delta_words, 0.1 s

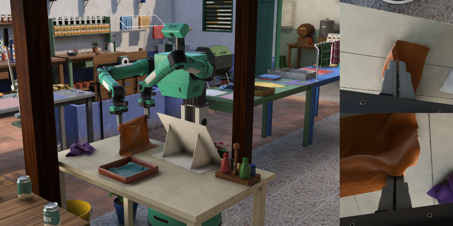R -316 712 2631, 4 100 -3, -68 1 -74, 2. L -152 711 2806, 5 100 -3, 74 -5 -67, 2. Base. Camera 887, 0 24 97, 100 1 0

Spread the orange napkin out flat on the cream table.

R left 7 down 9 away 7 tipaway 0 close 2 L left 6 down 10 away 7 close 2 B500500500
